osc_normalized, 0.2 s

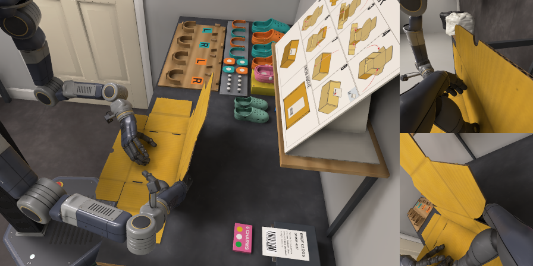R 541 -172 878, -36 89 -29, 92 29 -25, 96, tips 15 -12 123, 22 108 123, 4 107 126, -13 107 122, -28 105 102. L 467 -32 794, 76 -23 -61, 26 96 -4, 68, tips 12 -6 124, 18 -90 125, 4 -89 125, -12 -90 122, -28 -91 109. Base. Camera 625 -697 1618, 2 68 -73, 100 0 2

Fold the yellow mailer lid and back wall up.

[-0.107, -0.011, -0.051, -0.097, -0.271, 0.140, -1.00, 0.000, 0.000, 0.000, -0.003, -0.017, 0.005, 0.000, 0.000, 0.000, 0.000, 0.000, 0.000, 0.000, 0.000, 0.000, -0.003, -0.002, -0.002, -0.002, -0.008, -0.008, -0.41, 0.000, 0.000, 0.000, 0.000, 0.000, 0.000, 0.000, 0.000, 0.000, 0.000, 0.000, 0.000, 0.000, 0.000, 0.000, 0.000, 0.000, 0.000]
